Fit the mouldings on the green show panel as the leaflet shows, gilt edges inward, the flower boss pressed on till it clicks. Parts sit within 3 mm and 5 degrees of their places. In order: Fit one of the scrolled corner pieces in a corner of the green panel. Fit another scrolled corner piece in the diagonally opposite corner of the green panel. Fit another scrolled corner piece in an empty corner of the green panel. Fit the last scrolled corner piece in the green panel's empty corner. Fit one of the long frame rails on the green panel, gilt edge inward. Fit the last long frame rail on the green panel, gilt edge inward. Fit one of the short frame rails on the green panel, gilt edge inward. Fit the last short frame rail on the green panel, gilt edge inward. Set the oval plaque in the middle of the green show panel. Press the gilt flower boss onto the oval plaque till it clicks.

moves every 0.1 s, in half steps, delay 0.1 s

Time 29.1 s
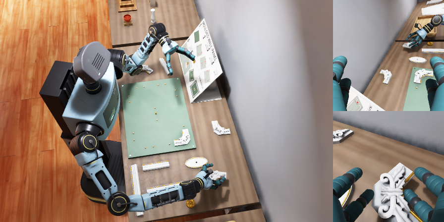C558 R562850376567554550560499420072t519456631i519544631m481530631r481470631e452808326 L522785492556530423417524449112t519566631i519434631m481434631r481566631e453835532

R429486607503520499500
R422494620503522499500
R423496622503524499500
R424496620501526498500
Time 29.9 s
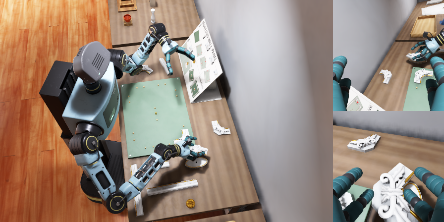C558 R539848412578555532538499408072t519456631i519544631m481530631r481470631e447827339 L522785492556530423417524449112t519566631i519434631m481434631r481566631e453835532

R438496594501520498500e503554583
R453496570501516498500e505536566
R467496548501512498500
R480498525500506500500
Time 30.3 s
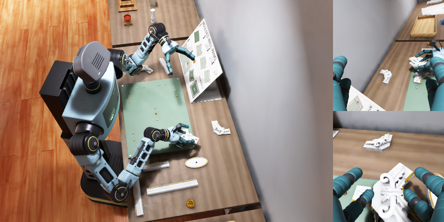C558 R529848427581554523527500404072t519456631i519544631m481530631r481470631e447834351 L522785492556530423417524449112t519566631i519434631m481434631r481566631e453835532

hold
hold
hold
hold
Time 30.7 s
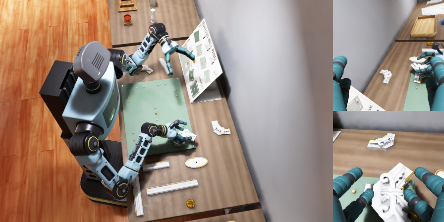C558 R528848429582554521526499403072t519456631i519544631m481530631r481470631e447835352 L522785492556530423417524449112t519566631i519434631m481434631r481566631e453835532

B498501503
B493502511
B486504524
B478505537
B471507548
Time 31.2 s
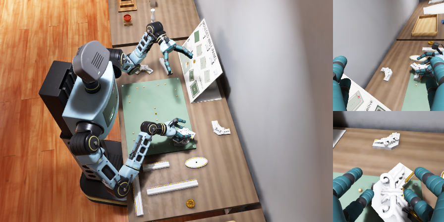C558 R525848437580554525530500405072t519456631i519544631m481530631r481470631e447835357 L516785499560530426420524445112t519566631i519434631m481434631r481566631e442835537

B465508557
B460509565
B457509571
B455510575
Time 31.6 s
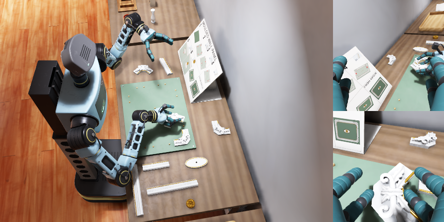C558 R508848463575554539547499412072t519456631i519544631m481530631r481470631e446835371 L488785523572530438431524432112t519566631i519434631m481434631r481566631e407835547

B453510577
B453510576
B455509574
B459509569
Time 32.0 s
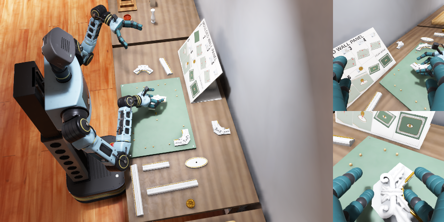C558 R480848492564554555566499425072t519456631i519544631m481530631r481470631e442835388 L447785545585529456449524418112t519566631i519434631m481434631r481566631e363835550

B463508561
B469508552
R501500498 B475506542
B482505531
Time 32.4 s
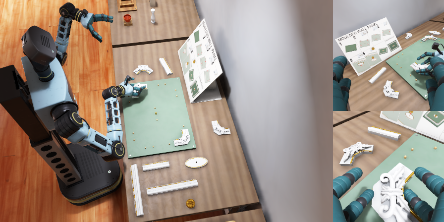C558 R456848508553554566578499438072t519456631i519544631m481530631r481470631e436835399 L413785555591529472464524410112t519566631i519434631m481434631r481566631e332835546

B489503519
hold
hold
hold
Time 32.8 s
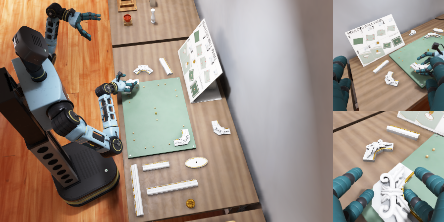C558 R448848512550554568581499441072t519456631i519544631m481530631r481470631e435835401 L404785557593529476468524408112t519566631i519434631m481434631r481566631e326835544

hold
hold
hold
hold
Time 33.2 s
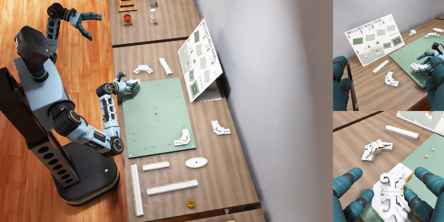C558 R449848512550554568581499441072t519456631i519544631m481530631r481470631e435835401 L404785557592530476468524408112t519566631i519434631m481434631r481566631e326835544

hold
R499510497
R499520497
R496532498
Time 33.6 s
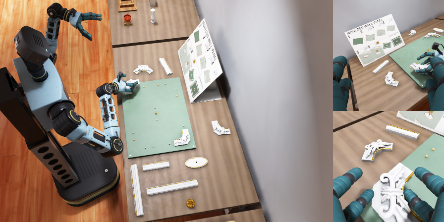C558 R449849512550554568581499441072t519456631i519544631m481530631r481470631e435835401 L405785557592530476468524408112t519566631i519434631m481434631r481566631e326835544

R496536498
R497534496
R499526497
R499516497
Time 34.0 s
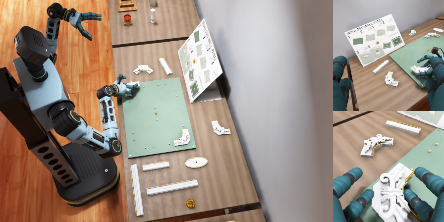C558 R449854512550554568581499441072t519456631i519544631m481530631r481470631e433836400 L405785557592530476468524408112t519566631i519434631m481434631r481566631e326835545

hold
hold
hold
hold
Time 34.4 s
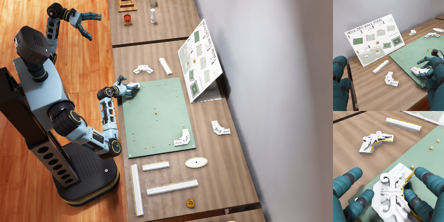C558 R449856512550554568581499441072t519456631i519544631m481530631r481470631e432837400 L405785557592530476468524408112t519566631i519434631m481434631r481566631e326835544

hold
hold
R502498496
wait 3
R497502496
R496504498
R496510498
